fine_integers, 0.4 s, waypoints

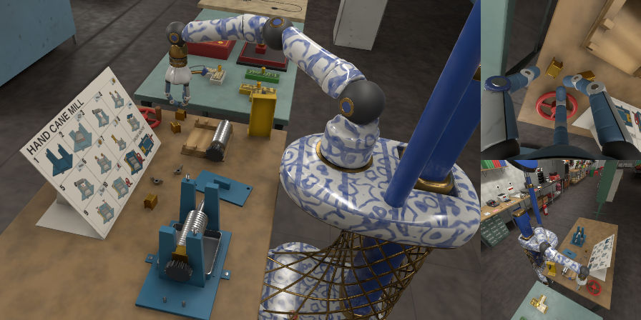R 622 -245 81, -1 1 -100, 6 100 1, 31, tips 0 -45 147, 10 6 147, -11 7 147. Base. Camera 247 861 807, 9 -76 -65, -98 -19 8
62207,-24450,8099,-990,-31272,-159,3063,0,-4508,14652,1032,641,14658,-1091,653,14651,0,0,0

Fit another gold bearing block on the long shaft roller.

62498,-24061,3328,-1607,-31245,-170,3009,0,-4529,14654,977,619,14635,-1037,631,14629,-9,4,0
